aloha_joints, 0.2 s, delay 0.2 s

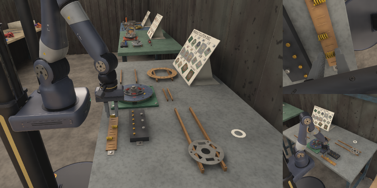R joints 26 23 124 1 32 -117, 306 -119 55, 0 0 -100, -100 0 0, 24. Torso joints 538. Base. Camera 386 -814 498, 6 89 -46, 100 -8 -3
[0.457, 0.409, 2.167, 0.010, 0.562, -2.036, 0.22, 0.538, 0.000, 0.000, 0.000]

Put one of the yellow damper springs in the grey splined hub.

[0.292, 0.297, 2.109, 0.010, 0.738, -2.055, 0.18, 0.538, 0.000, 0.000, 0.000]
